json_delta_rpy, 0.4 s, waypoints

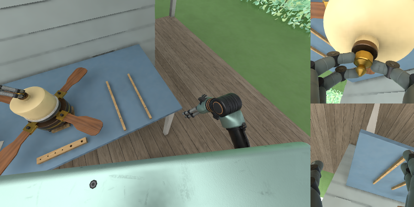R 417 -255 220, 48 10 -87, -59 77 -23, 126, tips 0 -75 146, 12 74 147, -12 74 147. L 537 617 299, 30 -32 -90, 46 87 -16, 16, tips 0 20 129, 12 -17 131, -12 -8 128. Base. Camera 121 -8 800, 50 -5 -87, -10 -99 0

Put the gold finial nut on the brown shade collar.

{"right": {"position": {"x": -0.5, "y": 0.8, "z": 0.3}, "rotation": {"roll": -0.1, "pitch": 0.0, "yaw": 0.0}, "thumb": {"thumb_x": 0.0, "thumb_y": 0.1, "thumb_z": 0.0}, "index": {"index_x": 0.0, "index_y": -0.1, "index_z": 0.0}, "middle": {"middle_x": 0.0, "middle_y": -0.1, "middle_z": 0.0}}, "left": {"position": {"x": -4.3, "y": 0.1, "z": -3.3}, "rotation": {"roll": 0.0, "pitch": 0.6, "yaw": -9.0}, "grip": 0.01, "thumb": {"thumb_x": 0.0, "thumb_y": -8.1, "thumb_z": -4.9}, "index": {"index_x": 0.0, "index_y": 13.0, "index_z": -7.0}, "middle": {"middle_x": 0.0, "middle_y": 0.1, "middle_z": 2.0}}, "base": {"forward": -0.1, "left": 0.0, "turn_left": 0.0}}
